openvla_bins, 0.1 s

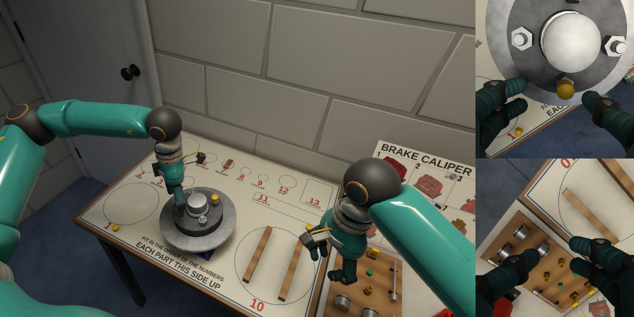R 177 209 523, -4 75 67, -34 -64 69, 27, tips 0 -23 145, 12 21 146, -12 22 146. L -159 103 689, -4 74 67, 39 63 -67, 52, tips 0 35 146, 12 -34 146, -12 -34 147. Base. Camera 710, 5 -74 -67

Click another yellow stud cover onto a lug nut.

128 128 128 128 128 128 56 128 128 128 128 128 128 128 128 128 126 125 132 128 128 129 105 128 128 128 128 128 128 128 128 128 128 128 128
